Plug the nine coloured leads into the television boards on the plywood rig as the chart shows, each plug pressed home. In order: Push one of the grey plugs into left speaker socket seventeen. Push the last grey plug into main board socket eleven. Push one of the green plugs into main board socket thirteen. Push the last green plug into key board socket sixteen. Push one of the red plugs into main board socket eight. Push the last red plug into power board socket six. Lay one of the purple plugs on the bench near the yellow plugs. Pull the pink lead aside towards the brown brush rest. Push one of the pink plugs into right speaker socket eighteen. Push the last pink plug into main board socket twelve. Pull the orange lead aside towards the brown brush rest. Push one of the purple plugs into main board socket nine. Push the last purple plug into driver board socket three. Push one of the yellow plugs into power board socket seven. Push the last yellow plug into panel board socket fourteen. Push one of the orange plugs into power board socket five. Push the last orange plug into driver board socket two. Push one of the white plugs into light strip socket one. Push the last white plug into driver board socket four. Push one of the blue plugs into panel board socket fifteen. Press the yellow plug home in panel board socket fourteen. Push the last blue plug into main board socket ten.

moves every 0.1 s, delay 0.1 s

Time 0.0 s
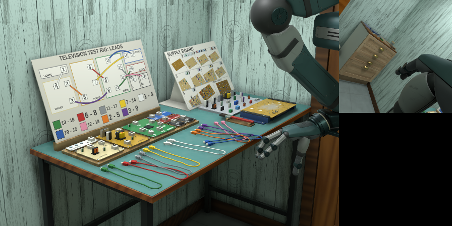C518 R572633538454588486414452483096t515488623i521606624m504606625e560536540

hold
Rm500498500
Ri498500500m500481499
Ri496500500m500456485
Ri495500500m501444462
Ri496500500m502457456
Rm502480467
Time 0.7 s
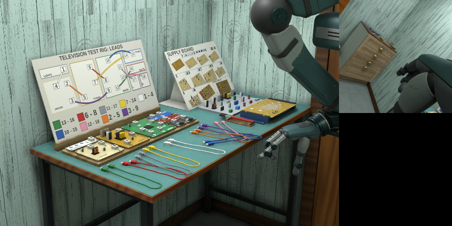C518 R572633538454588485414452483074t515488623i517605624m505549593e560536540

hold
Rm501498493
Rm500500495
R499500500m500500496
R496500500
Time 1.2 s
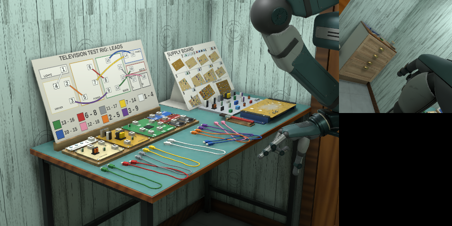C518 R572633538454588486414452483072t515488623i516605624m506544575e560536540

R491499499
R484498499501501499500
R477497499502501498500
R471495499502501498500
R466492499502501498500
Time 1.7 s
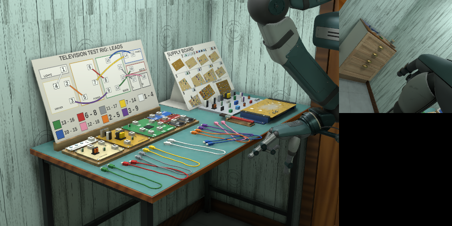C518 R563632538456589488413454483072t515488623i516605624m506544574e558528541

R461489499502502497500
R457486500502502496500
R455482502502503495500
R454476503502503494500
R454471505502504494500
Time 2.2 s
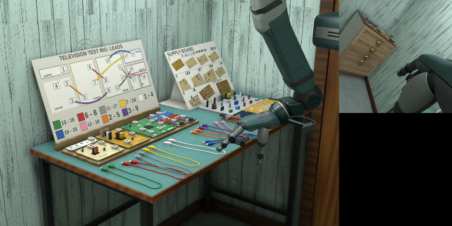C518 R538623539463593493408463486072t515488623i516605624m506544574e556504545

R454466507501504494500
R456461510501504493500
R459455512502504493500
R464450513502504493500
R469446515501504493500
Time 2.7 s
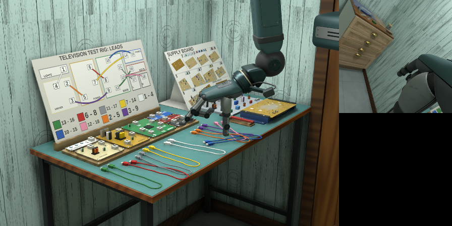C518 R519604544473596497404473491072t515488623i516605624m506544574e564473552

R475443517501504492500
R481442518501504492500
R487441518501504493500
R492441518500504493500
R498444517500504493500
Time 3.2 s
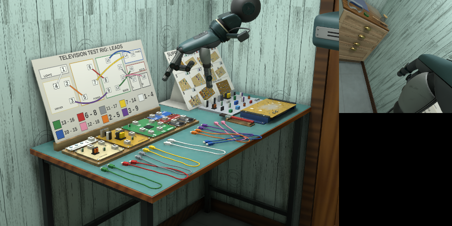C518 R511574553486599499401486498072t515488623i516605624m506544574e584446558

R502446517500503494500
R507449516501503494500
R510453515500503494500
R511458513500503495500
R511464510500502496500
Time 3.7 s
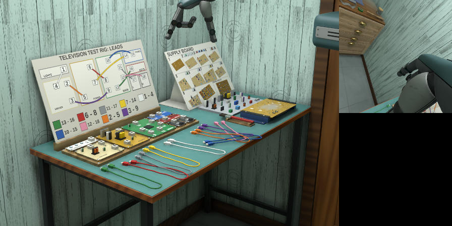C518 R515547561496600500400496505072t515488623i516605624m506544574e606433561

R511471509500501496500
R509477507500501497500
R507483505500501498500
R505489504
R503495502500500499500
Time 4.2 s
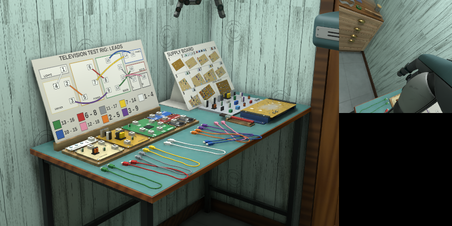C518 R519538563499600500400499506072t515488623i516605624m506544574e617429561

hold
hold
hold
R500501500
R500504500e500505500
R500509500e500510500
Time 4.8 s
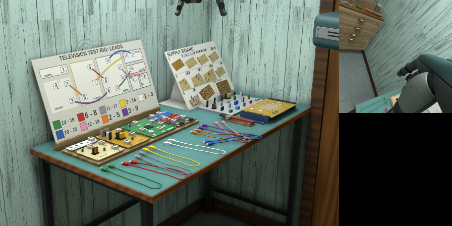C518 R519538563500600500400500506072t515488623i516605624m506544574e617429561

R500514501e501515500
R500517501e500518500
R500522500e499521500
R500526500e497523500
R500528500e496523500
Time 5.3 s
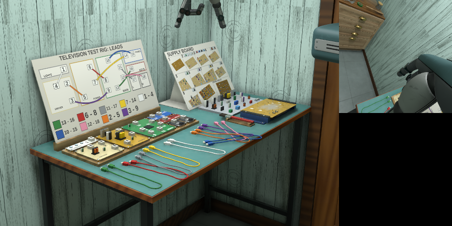C518 R519548563500600500400500506072t515488623i516605624m506544574e616439561

R500525500e498522500
R500522500e500522500
R501520500e501522500
R501521500e500522500
R500521500e500521500
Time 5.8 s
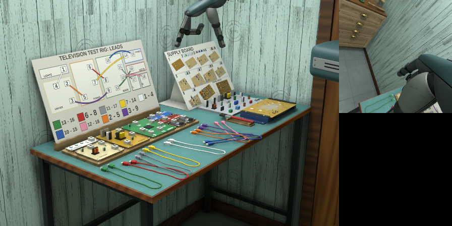C518 R520561563500600500400500506072t515488623i516605624m506544574e616450561

R500522500e499521500
R500521501e500521500
R500520501e501521500
R500521500e500522500
R500521500e500521500
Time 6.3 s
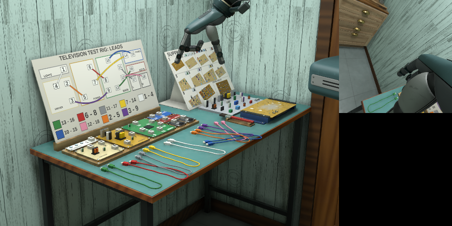C518 R519571563500600500400500506072t515488623i516605624m506544574e616461561

R500521500e500521500
R500519500e501521500
R500520500e501521500
R500522500e500522500
R500523500e500522500
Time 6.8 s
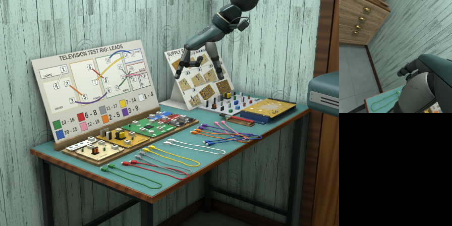C518 R519582563500600500400500506072t515488623i516605624m506544574e616472561

R500522500e500522500
R501521500e501521500
R501521501e500521500
R500520501e501521500
R500522500e500522500
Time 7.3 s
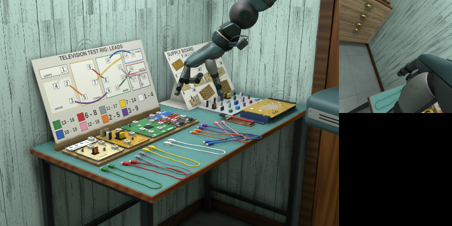C518 R519593563500600500400500506072t515488623i516605624m506544574e616483561

R500521500e500522500
R500521500e500521500
R500518500e502521500
R500516500e504521500
R500511500e504515500
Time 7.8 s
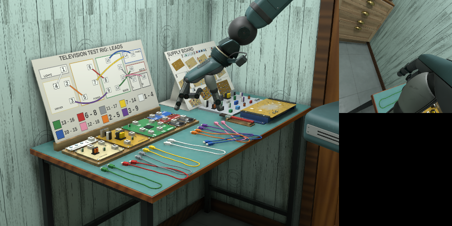C518 R519603563500600500400500506072t515488623i516605624m506544574e616495561

R501506500e502507500
hold
hold
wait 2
B501500498
B505500493
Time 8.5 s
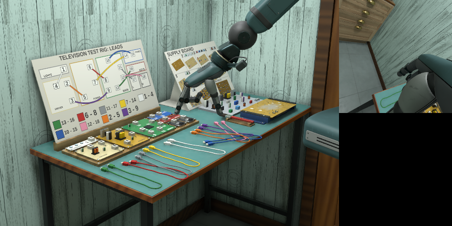C518 R519605563500600500400500506072t515488623i516605624m506544574e617496561

B510500484
R499500502 B516500475
B521499467
R500500501 B527499459
B532499452
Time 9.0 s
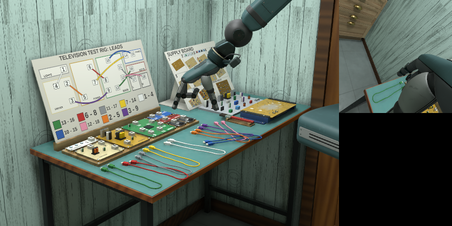C518 R517605580500600500401500514072t515488623i516605624m506544574e614496572

B536498445
R500500502 B540498437
B544497432
B547497428
B550496423
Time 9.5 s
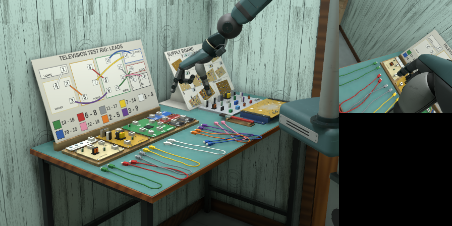C518 R518605625500600500406500535072t515488623i516605624m506544574e611496597

B553496420
R501500501 B555496417
B556496415
R501500501500501500500 B557495413
R501500500 B557495413
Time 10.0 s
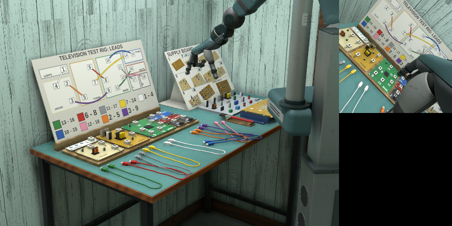C518 R535605685500600500421500561072t515488623i516605624m506544574e616496632

R501500500500500500500 B557495414
B555495416
B554495418
B552496422
B550496427
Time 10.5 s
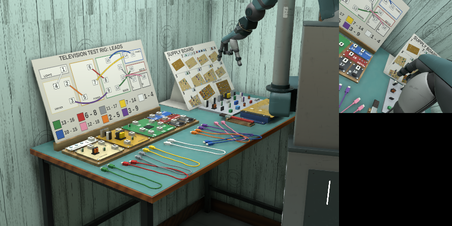C518 R571605739500600500444500583072t515488623i516605624m506544574e631496664

B546496430
B543497435
B539497442
B535498448
R500500499 B530498455
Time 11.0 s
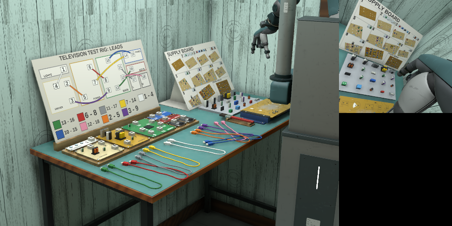C518 R613605775500600500467500594072t515488623i516605624m506544574e648496684

B525498463
B519498470
B514499479
R499499499 B509499487
hold
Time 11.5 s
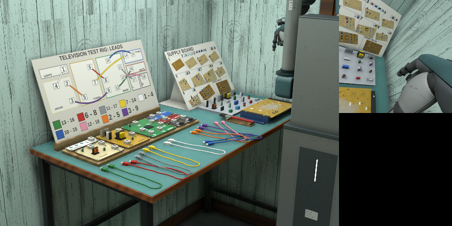C518 R630605785500600500476500597072t515488623i516605624m506544574e657496691

R499500500
hold
hold
R496501498500499500500t500501501i500498501 B500500500
R469505483499492500500t500512501i500483501
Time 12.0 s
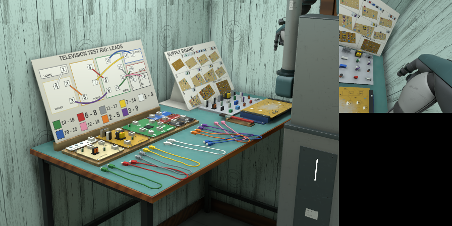C518 R630605785500600500475500597071t515488623i516605624m506544574e657496691

R441510466498484499500
R427513454498479499500t500512501i500487500
R425514448498478499500t500508500i500489500
R428513443498478499500t500506498i500487500
R430513438498478499500t500509499i500487500
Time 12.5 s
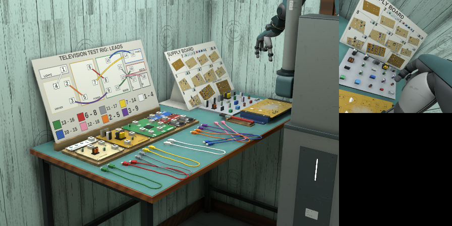C518 R601610767502600498448503585047t515502625i516585625m506544574e650497689

R434513431497478499500t500510500i500488500
R439513426497478499500t500512500i500489500
R446513421498478499500t500511500i500496500
R453512423498479499500t500510500i500495500
R469507447499486500500t500510500
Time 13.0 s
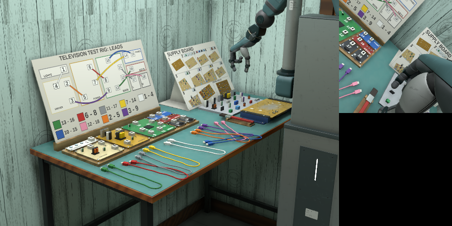C518 R571617733507600496419508559024t515518624i516569625m506544574e640498685

R485503475499494500500t500499500i500499500
Rt501507499i501490498m500500499
Rt500504500i500499500m500500501
Rt500505500i499500500m500500501
Rt499501500i499501500m500500501
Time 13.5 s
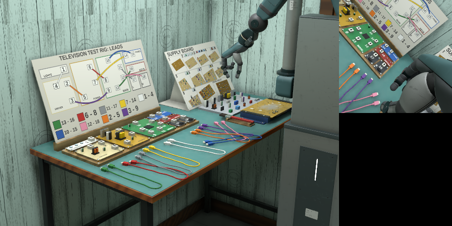C518 R565618724508600496415509551012t516526624i516563625m506543574e639498684

R500499499t500511497i501489497m500500498
R499499499t499500500i500501500m500500499
Rt501506499i501496499m500500498
Rt500496502i499507502m500500501
hold
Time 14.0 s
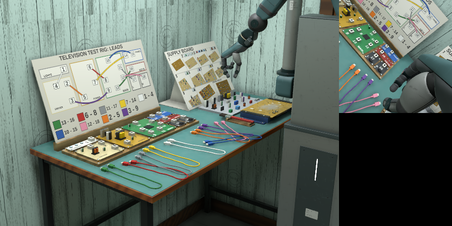C518 R565618723508600495415509551006t515531623i516561624m506544573e639498684

hold
B499500500
B495500500
R500500499 B490500500
B485500499
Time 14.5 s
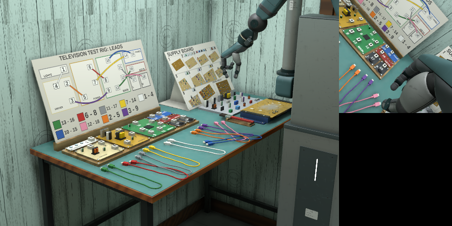C518 R564618722508600495414509551011t515528625i515565626m506544574e637498682

B480500498
B474500497
B469500497
B464500496
B459500497
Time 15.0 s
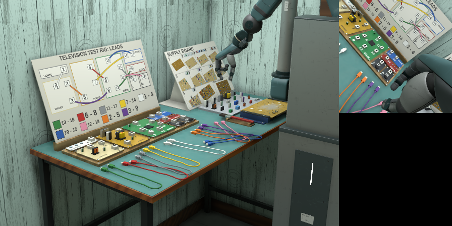C518 R556618712508600495414509551011t515528625i515565626m506544574e629498671

B454501497
B450501497
B446501499
B442500500
B439500500
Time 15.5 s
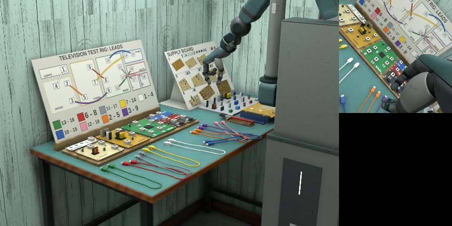C518 R539618691508600495415509551011t515528625i515565626m506544574e612498651

B435500499
B433500499
B430500499
B427500499
B425500499
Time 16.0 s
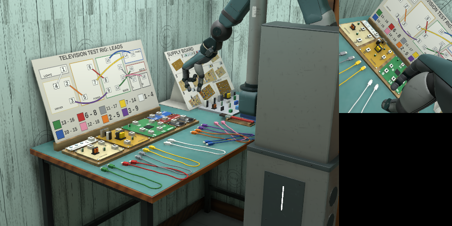C518 R519618667507600495415509552011t515528625i515565626m506544574e590498624

B424500499
B422500499
B421500499
B421500500
B421500500
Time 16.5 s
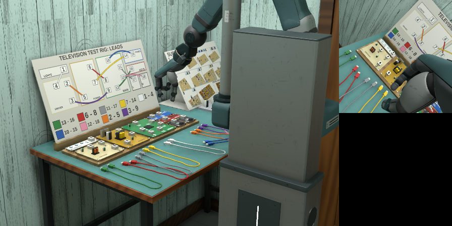C518 R491618633508600495415509552011t515528625i515565626m506544574e565498593

R501500501 B421500499
B421501499
B423500499
B424500500
B426500500
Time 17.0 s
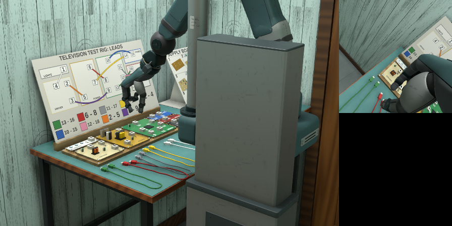C518 R468618605508600495415509552011t515528625i515565626m506544574e539498562

B428500499
B430500500
B434500499
B436500499
B440500499
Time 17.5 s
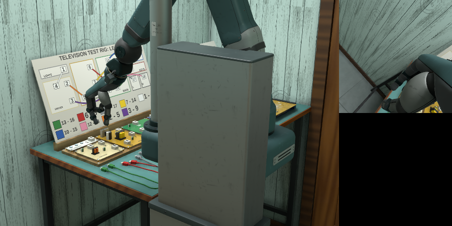C518 R443618575508600495415509552011t515528625i515565626m506544574e516498535

B443500500
B447500500
B451500500
B456500499
B461500499
